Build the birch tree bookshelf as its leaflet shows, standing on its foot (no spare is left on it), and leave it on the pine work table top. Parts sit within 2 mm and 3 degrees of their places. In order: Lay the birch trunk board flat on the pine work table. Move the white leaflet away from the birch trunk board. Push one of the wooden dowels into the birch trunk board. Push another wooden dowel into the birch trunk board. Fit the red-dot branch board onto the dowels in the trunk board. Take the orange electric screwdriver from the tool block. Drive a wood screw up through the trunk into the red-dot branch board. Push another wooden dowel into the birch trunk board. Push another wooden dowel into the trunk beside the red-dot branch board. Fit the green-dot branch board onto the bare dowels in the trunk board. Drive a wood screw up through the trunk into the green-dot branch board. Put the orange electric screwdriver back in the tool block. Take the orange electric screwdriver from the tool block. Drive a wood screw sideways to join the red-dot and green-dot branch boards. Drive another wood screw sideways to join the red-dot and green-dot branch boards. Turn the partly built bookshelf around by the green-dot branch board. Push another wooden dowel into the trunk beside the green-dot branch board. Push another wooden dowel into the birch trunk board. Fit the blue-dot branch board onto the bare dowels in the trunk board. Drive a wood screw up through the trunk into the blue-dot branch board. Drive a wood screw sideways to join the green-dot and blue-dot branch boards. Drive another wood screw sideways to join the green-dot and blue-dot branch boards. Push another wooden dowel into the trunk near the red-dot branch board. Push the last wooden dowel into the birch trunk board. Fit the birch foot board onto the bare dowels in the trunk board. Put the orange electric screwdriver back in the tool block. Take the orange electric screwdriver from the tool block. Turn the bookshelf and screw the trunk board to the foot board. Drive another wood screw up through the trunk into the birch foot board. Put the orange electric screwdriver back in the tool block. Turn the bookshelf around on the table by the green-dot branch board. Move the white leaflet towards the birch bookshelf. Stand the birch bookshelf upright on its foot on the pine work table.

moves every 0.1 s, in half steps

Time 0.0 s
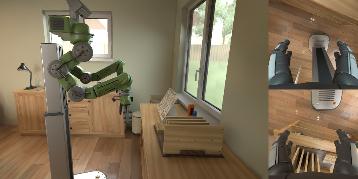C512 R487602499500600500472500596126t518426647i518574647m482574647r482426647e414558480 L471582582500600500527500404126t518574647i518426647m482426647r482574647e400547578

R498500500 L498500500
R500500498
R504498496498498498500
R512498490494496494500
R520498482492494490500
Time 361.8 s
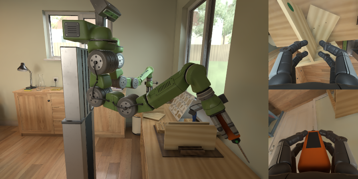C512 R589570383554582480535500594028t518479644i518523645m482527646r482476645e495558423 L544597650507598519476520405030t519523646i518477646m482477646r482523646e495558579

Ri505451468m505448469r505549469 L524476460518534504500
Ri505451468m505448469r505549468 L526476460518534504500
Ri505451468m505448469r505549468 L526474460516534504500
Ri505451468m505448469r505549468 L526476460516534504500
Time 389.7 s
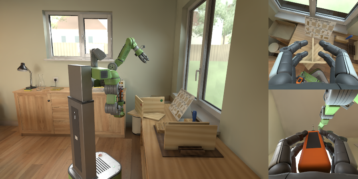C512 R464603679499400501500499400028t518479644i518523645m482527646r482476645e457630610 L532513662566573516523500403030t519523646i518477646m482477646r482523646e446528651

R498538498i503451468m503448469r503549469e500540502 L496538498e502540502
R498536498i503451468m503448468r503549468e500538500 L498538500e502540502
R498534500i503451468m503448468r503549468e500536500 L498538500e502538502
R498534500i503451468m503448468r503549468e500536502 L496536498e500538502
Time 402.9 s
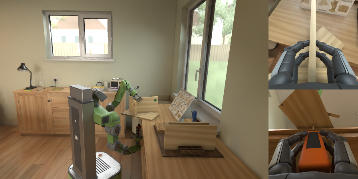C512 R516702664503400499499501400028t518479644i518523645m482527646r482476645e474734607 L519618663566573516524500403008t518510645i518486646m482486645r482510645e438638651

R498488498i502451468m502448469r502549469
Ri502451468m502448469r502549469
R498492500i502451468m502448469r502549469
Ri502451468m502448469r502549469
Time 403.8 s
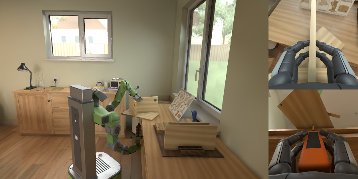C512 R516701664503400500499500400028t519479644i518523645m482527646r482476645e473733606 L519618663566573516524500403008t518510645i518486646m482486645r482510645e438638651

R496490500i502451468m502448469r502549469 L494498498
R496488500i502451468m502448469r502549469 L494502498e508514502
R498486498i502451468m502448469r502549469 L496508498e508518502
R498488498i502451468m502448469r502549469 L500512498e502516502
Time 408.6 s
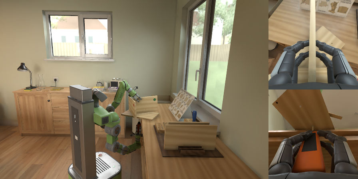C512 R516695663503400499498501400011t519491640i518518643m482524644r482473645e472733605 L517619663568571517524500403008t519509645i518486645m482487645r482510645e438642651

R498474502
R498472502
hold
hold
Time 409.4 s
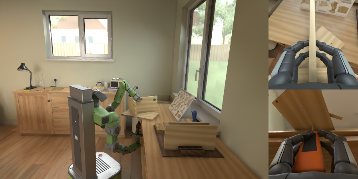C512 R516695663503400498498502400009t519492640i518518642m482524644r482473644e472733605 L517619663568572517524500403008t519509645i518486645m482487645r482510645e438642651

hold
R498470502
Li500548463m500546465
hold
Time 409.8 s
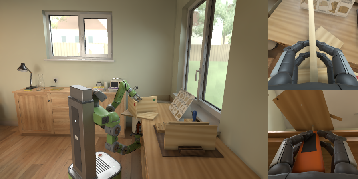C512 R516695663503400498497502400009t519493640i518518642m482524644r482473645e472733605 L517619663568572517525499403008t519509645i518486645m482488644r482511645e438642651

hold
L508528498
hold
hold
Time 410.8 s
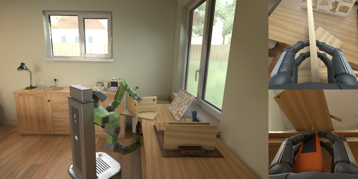C512 R516694663502400498497502400007t519494639i518517642m482523644r482473645e472732605 L517619663567573517525499403008t519509645i518486645m482488644r482512645e438641651

L506510498
R500480500 L504506498
R498486500 L504502498
R498494500 L502500498
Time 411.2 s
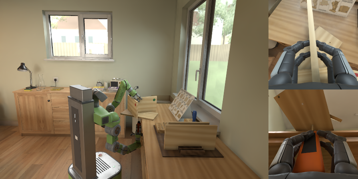C512 R516694663502400498497502400007t520494639i518517642m482523644r482472645e472732605 L518618663566573517525500403008t519510645i518486645m482488644r482512646e438639651

R498502500 L500496498
R498510500 L500494498
R496520500 L498490498
R496532502
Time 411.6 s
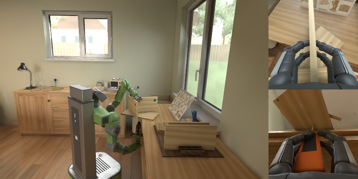C512 R516696663503400498499502400006t520494640i518517643m482523644r482472645e472733605 L519619664565574516525500403008t519510645i518486645m482487645r482511646e439639651

R496540502
R498540500 L492488498i500547464m500547464
R498534498
R498524498
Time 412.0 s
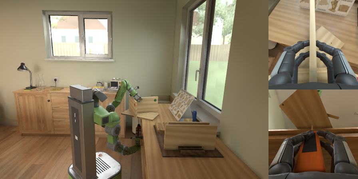C512 R516704664502400499499501400006t520494640i518517643m482522644r482471645e474735607 L519619663566574516524500403008t518510645i518486645m482487645r482511646e439639651

R498514500
R498506500 L492486498
L492482498m500547462
L494478498
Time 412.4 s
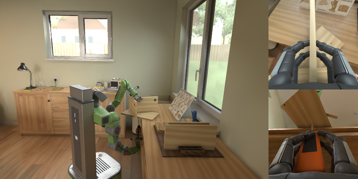C512 R516707664502400499499501400006t520494640i518517643m482522644r482471645e474736608 L519618663566574516523500403008t518510645i518486645m482487645r482511646e438638651

L496478500
L504482500
L512484500
L522486498
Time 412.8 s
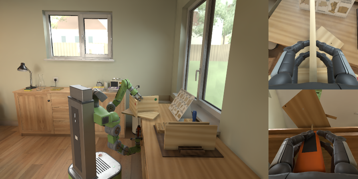C512 R516707664502400499499501400006t520494640i518517643m482522644r482471645e474736608 L521616664565574516523500403008t518510645i518486645m482487645r482511646e440636651

L528486496
L532488496
L534490498
L532490498
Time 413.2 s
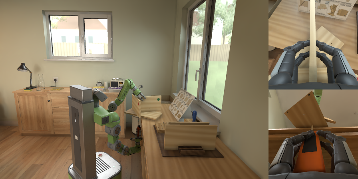C512 R516707664502400499499501400006t520494640i518517643m482522644r482471645e474736608 L528616663565574516524500403008t518510645i518486645m482487645r482511646e445633651

R494496502 L526492498
R476500514 L516494496
R456506528e492492518 L508496498
R436510540 L500496498
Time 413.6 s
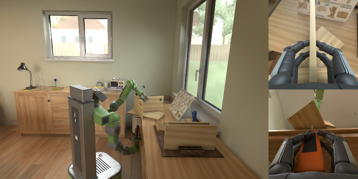C512 R513708666503400499499501400006t520494640i518517643m482522644r482471645e473735609 L534617663565574516523500403008t518510645i518486645m482487645r482511646e448633651

R422510550 L494498498
R414506554498500498500 L492498498
R412496552 L494502498t500474485i499538476m499539474r499462475
R412482546 Lt500491496i500515494m500515494r500485494
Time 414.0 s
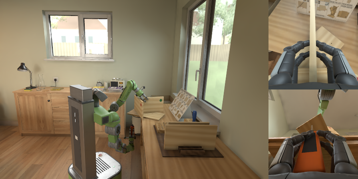C512 R495710677503400500499500400006t520494640i518517643m482522644r482471645e468734615 L535619663566574516524500403008t518510645i518486645m482487645r482511646e449635651

R416466540 L496496498t500501500i500500501m500500501r500500501
R426444528498498496500 Lt500501500i500499500m500499500r500501500
R436428516 Lt500501499i500499499m500499499r500501499
R450416500 Lt500501499i500499499m500499499r500501499
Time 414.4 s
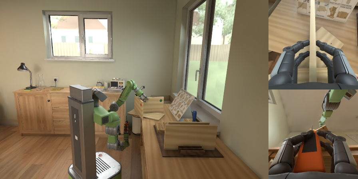C512 R479700683501400500500500400006t520494640i518517643m482522644r482471645e462730615 L535618663566573516523500403013t518513646i518484646m482484646r482513647e448635651

R460416488498500498500 L498500500t500506499i500495499m500495499r500507499
R466440478 L494490500t500510501i500492500m500492500r500510500
R466474476498498496500 L490478498
R462512480498498496500 L488466498i500497501m500496501r500505501
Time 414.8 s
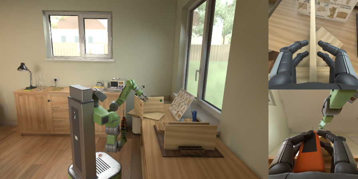C512 R471688680500400501501499400006t520494640i518517643m482522644r482471645e458726607 L534616663566574516523500403028t518521646i518477646m482478646r482521646e448632651

R458534486498498498500 L486460496m500499501
R462534492 L486458496
R472524496500500498500 L486462496
R484510498 L488470498
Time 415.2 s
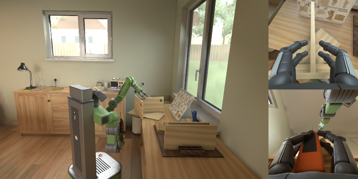C512 R464695678500400503501497400006t520494640i518517643m482522644r482471645e456729605 L531608662566574516524500403030t518523646i518477647m482477647r482523647e446624651

L492480498
L496490498
hold
hold
hold
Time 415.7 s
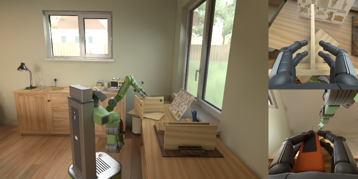C512 R463696678499400503501497400006t520494640i518517643m482522644r482471645e456729605 L531606662566574516523500403030t518523646i518477647m482477647r482523647e445622651

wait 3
R498494500
R498488500e500490500 L498492500e508498502
R498480500e500480500 L498482498e508488502
R498470500e500470502 L498472498e504476502
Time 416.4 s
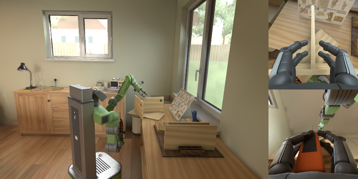C512 R463694678499400503501497400006t520494640i518517643m482522644r482471645e456727605 L531604662566574516524500403030t518523646i518477647m482477647r482523647e446621651

R498464500e500464500 L498464498e500466502
R500454498e500460498 L498456500e500458502
R500448498e500456498 L498448500e500450502
R498444500e500450498 L498444498e500446502
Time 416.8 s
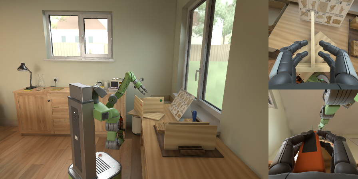C512 R463685678499400503501497400006t520494640i518517643m482522644r482471645e456719605 L531595662566574516523500403030t518523646i518477647m482477647r482523647e446612651

R498446500e500450500 L498446498e500450500
R498448500e500452500 L498450498e500454502
R498452500e500454500 L498454500e500458502
R498452500e500454500 L498456500e500458502
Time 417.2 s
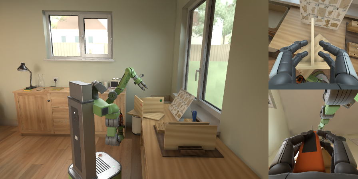C512 R463674678499400503501497400006t520494640i518517643m482522644r482471645e456709605 L531584662566574516523500403030t518523646i518477647m482477647r482523647e445601651

R498452500e500454500 L498454500e500458502
R500452500e500454500 L498454498e500456502
R500452498e500454500 L498452498e500454500
R498450498e500454500 L498452498e500454502
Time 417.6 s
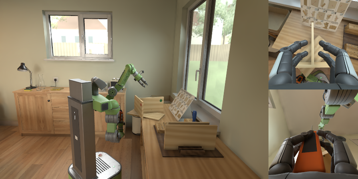C512 R463666678499400503501497400006t520494640i518517643m482522644r482471645e456700605 L531576662566574516523500403030t518523646i518477647m482477647r482523647e445592651

R498452500e500454500 L496454500e500458502
R498454500e500456500 L496454500e500458502
R498456500e500456500 L498456500e502460502
R498454500e500456500 L498454498e500458502
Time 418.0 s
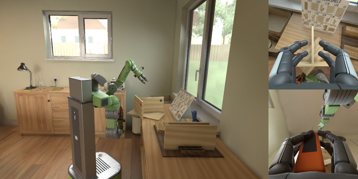C512 R463657678499400503501497400006t520494640i518517643m482522644r482471645e456690605 L531567662566574516523500403030t518523646i518477647m482477647r482523647e445582651

R498452500e500456500 L498456498e500458500
R498454498e500456500 L496458498e500460502
R498456498e500456500 L496458498e500460502
R498458500e500458500 L498456500e502460502
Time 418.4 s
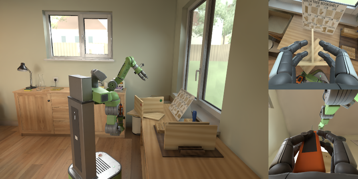C512 R463646678499400503501497400006t520494640i518517643m482522644r482471645e456681605 L531557662566574516523500403030t518523646i518477647m482477647r482523647e445573651

R498456500e500458502 L498456500e502460502
R498456500e500458500 L498456500e500460502
R498454500e500458500 L498456498e500458502
R498456500e500458500 L496458498e500460502
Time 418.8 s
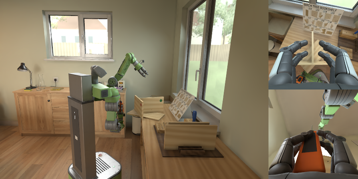C512 R463638678499400503501497400006t520494640i518517643m482522644r482471645e456672605 L531548662566574516523500403030t518523646i518477647m482477647r482523647e445564651

R498458498e500458500 L496460498e500462502
R498458498e500458500 L498458498e500462502
R500458500e500458502 L498460500e502464502
R500464500e502462502 L496466500e502472502
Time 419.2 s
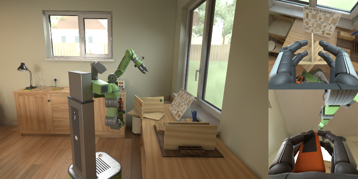C512 R463629678499400503501497400006t520494640i518517643m482522644r482471645e456664605 L531539662566574516523500403030t518523646i518477647m482477647r482523647e445556651

R498474500e502470504 L498478500e504480502
R498484500e502482502 L498486498e502486502
hold
hold
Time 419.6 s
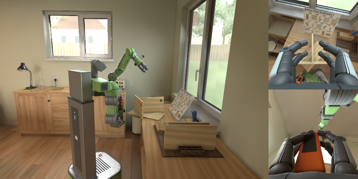C512 R463626678499400503501497400006t520494640i518517643m482522644r482471645e456660605 L531537662566574516523500403030t518523646i518477647m482477647r482523647e446553651

hold
R498492498 L496492500
R498486498e500488500 L496486500e500490502
R498476498e500478500 L496478498e502482502
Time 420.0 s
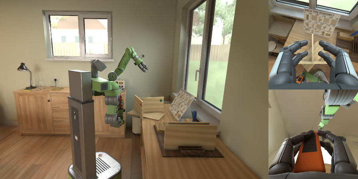C512 R463625678499400503501497400006t520494640i518517643m482522644r482471645e456659605 L531535662566574516523500403030t518523646i518477647m482477647r482523647e446552651

R498468500e500470502 L498470498e502474502
R498460500e500464500 L498462498e500464502
R498452500e500458500 L496454500e498456502
R496444498e500452498 L496446498e498448502
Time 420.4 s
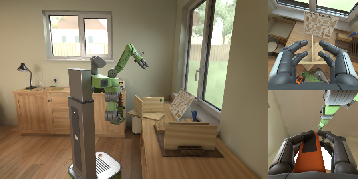C512 R463616678499400503501497400006t520494640i518517643m482522644r482471645e456652605 L531526662566574516523500403030t518523646i518477647m482477647r482523647e446545651

R496444498e500450498 L498444498e500446502
R498448500e500452500 L498448498e500450502
R498452500e500454500 L496454500e500458502
R498454500e500456500 L496456500e502460502
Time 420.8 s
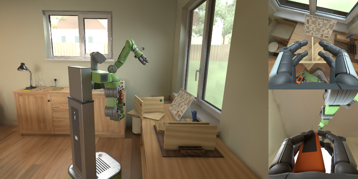C512 R463607678499400503501497400006t520494640i518517643m482522644r482471645e456642605 L531517662566574516523500403030t518523646i518477647m482477647r482523647e445534651

R498454500e500456500 L498456500e502458502
R498456498e500456502 L498458498e500460502
R498454498e500456500 L496456498e500458502
R498456500e500458500 L496456498e502460502
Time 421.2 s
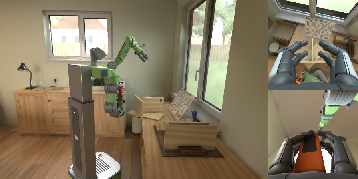C512 R463597678499400503501497400006t520494640i518517643m482522644r482471645e456632605 L531507662566574516523500403030t518523646i518477647m482477647r482523647e445525651

R498456500e500458502 L496456498e502460502
R498454500e500458500 L498458498e500458502
R498454498e500458500 L498456500e500458502
R498456498e500458500 L496458498e502462502
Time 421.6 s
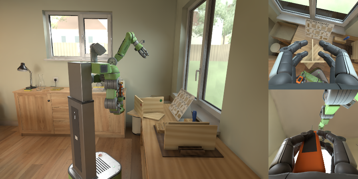C512 R463588678499400503501497400006t520494640i518517643m482522644r482471645e456624605 L531498662566574516523500403030t518523646i518477647m482477647r482523647e445516651

R498458498e500458502 L496460498e502464502
R498456500e500458502 L496458498e500460502
R498456500e500458502 L496456500e500458502
R496456500e500458500 L496456500e500458502
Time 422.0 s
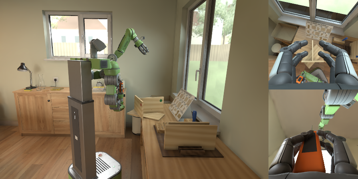C512 R463579678499400503501497400006t520494640i518517643m482522644r482471645e456615605 L531489662566574516523500403030t518523646i518477647m482477647r482523647e445507650

R496456498e500458500 L498456498e500458502
R498454498e500456500 L498456498e500460502
R498456500e500458502 L496458498e502462502
R498458500e500460502 L496460500e502464502
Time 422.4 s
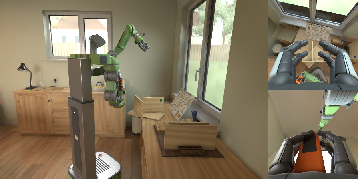C512 R463572678499400503501497400006t520494640i518517643m482522644r482471645e456606605 L531482662566574516523500403030t518523646i518477647m482477647r482523647e445499650

R498458500e500460500 L496460500e500462502
R498458498e500460500 L496460498e500462502
R498458498e500460500 L496458498e500462502
R496456498e500460500 L496458498e500462502
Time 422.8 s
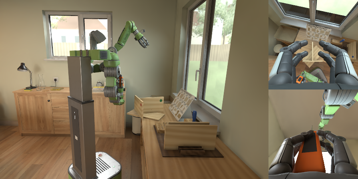C512 R463564678499400503501497400006t520494640i518517643m482522644r482471645e456598605 L531474662566574516523500403030t518523646i518477647m482477647r482523647e445490650

R496460500e500460502 L496462498e502464502
R498468500e500464504 L498470498e502474502
R498478500e502472506 L498480500e504482502
R498486500e502484504 L496488500e502490504
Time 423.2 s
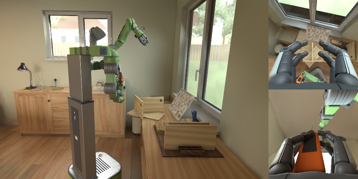C512 R463557678499400503501497400006t520494640i518517643m482522644r482471645e456591605 L531467662566574516523500403030t518523646i518477647m482477647r482523647e446484651

hold
hold
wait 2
R498492498 L496492498
R498478498e500482500 L496480498e502482502
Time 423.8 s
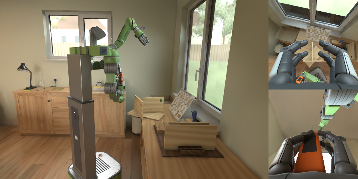C512 R463557678499400503501497400006t520494640i518517643m482522644r482471645e456590605 L531467662566574516523500403030t518523646i518477647m482477647r482523647e446483651

R498460498e500466500 L496462498e502466502
R496446498e500454500 L496450498e500452502
R496444498e500450500 L496446498e498446502
R496446500e500450500 L496446498e500448502
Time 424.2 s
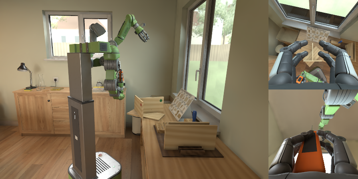C512 R463547678499400502501497400006t520494640i518517643m482522644r482471645e456582605 L531457662566574516523500403030t518523646i518477647m482477647r482523647e445474650

R498452500e500452502 L496452498e502456502
R498454500e500454502 L498456500e502460502
R498462500e502458504 L498466500e504468502
R498478498e500472504 L496478500e504482504
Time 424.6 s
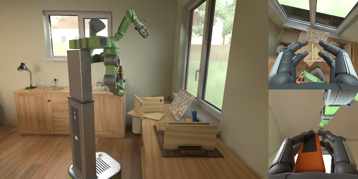C512 R463538678499400503501497400006t520494640i518517643m482522644r482471645e456572605 L531448662566574516523500403030t518523646i518477647m482477647r482523647e446465651

Le504496502
hold
L496498498
R496494500
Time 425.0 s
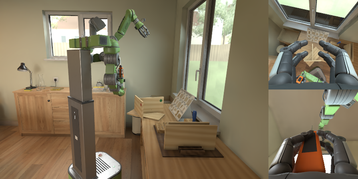C512 R463538678499400503501497400006t520494640i518517643m482522644r482471645e456571605 L531448662566574516523500403030t518523646i518477647m482477647r482523647e446465651

hold
B500496500
B498487500
B496474500
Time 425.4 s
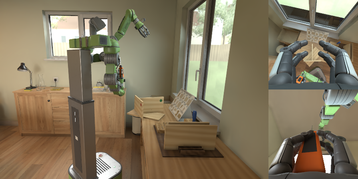C512 R464538677499400503501497400006t520494640i518517643m482522644r482471645e457571604 L532447662566573516523500403030t518523646i518477647m482477647r482523647e447465649

B495462500
B494453500
B493447500
B493444500
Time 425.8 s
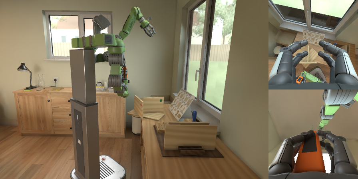C512 R478537658499400502501498400006t520494640i518517643m482522644r482471645e469571588 L546448643566574516523500403030t518523646i518477647m482477647r482523647e459465633

B493444500
B493448500
B494455500
B496465500
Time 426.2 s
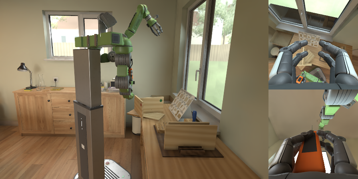C512 R490537643499400502501498400006t520494640i518517643m482522644r482471645e482571571 L558448627566574516523500403030t518523646i518477647m482477647r482523647e472465616

B497476500
B498489500
hold
hold
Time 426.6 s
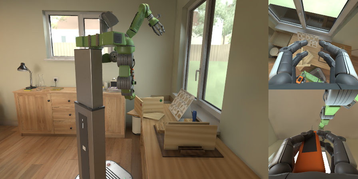C512 R493537638499400502501498400006t520494640i518517643m482522644r482471645e486571566 L561448622565574516524501403030t518523646i518477647m482477647r482523647e475465612

hold
hold
hold
hold
